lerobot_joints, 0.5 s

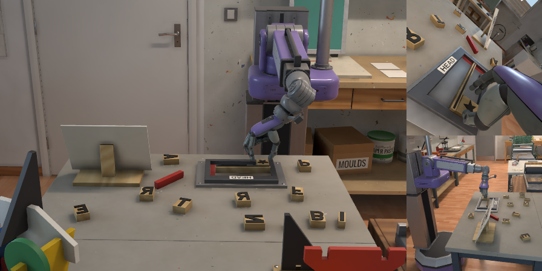R joints -2 82 41 -38 -83 95, 586 -97 56, 1 -2 -100, 3 -100 2, 41, tips 14 18 122, 24 74 123, 7 74 123, -8 29 68, -17 30 59. Torso joints 710. Base. Camera 2101 -178 673, -94 -6 -34, -7 100 0
{"j1.pos": -1.9, "j2.pos": 81.7, "j3.pos": 40.8, "j4.pos": -38.5, "j5.pos": -83.1, "j6.pos": 95.4, "grip.pos": 45, "thumb_x.pos": 14.4, "thumb_y.pos": 17.8, "thumb_z.pos": 121.7, "index_x.pos": 24.1, "index_y.pos": 74.2, "index_z.pos": 122.9, "middle_x.pos": 6.6, "middle_y.pos": 74.3, "middle_z.pos": 122.7, "ring_x.pos": -8.1, "ring_y.pos": 29.1, "ring_z.pos": 67.9, "little_x.pos": -17.1, "little_y.pos": 30.1, "little_z.pos": 59.1, "t1.pos": 709.8, "forward.pos": 0.0, "left.pos": 0.0, "turn_left.pos": 0.0}

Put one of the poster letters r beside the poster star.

{"j1.pos": 7.4, "j2.pos": 84.7, "j3.pos": 139.4, "j4.pos": -38.2, "j5.pos": -79.7, "j6.pos": 86.2, "grip.pos": 44, "thumb_x.pos": 15.4, "thumb_y.pos": 19.5, "thumb_z.pos": 121.7, "index_x.pos": 24.2, "index_y.pos": 74.4, "index_z.pos": 123.0, "middle_x.pos": 6.6, "middle_y.pos": 74.5, "middle_z.pos": 122.8, "ring_x.pos": -8.4, "ring_y.pos": 31.3, "ring_z.pos": 75.8, "little_x.pos": -17.2, "little_y.pos": 32.0, "little_z.pos": 68.7, "t1.pos": 709.8, "forward.pos": 0.1, "left.pos": -0.2, "turn_left.pos": 0.0}
